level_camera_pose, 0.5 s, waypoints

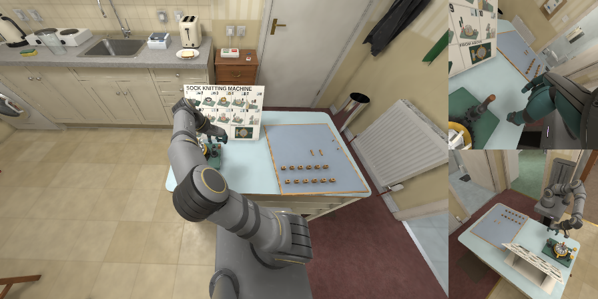R -27 517 413, 0 100 -1, 100 0 0, 33, tips 13 8 105, 13 71 105, 5 36 63. Base. Camera 699, 0 81 59, 100 0 0
R493629353500600499600500500033t500500500i500500500m500500500 B500500500

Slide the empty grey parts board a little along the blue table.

R539639359500600500585500552033
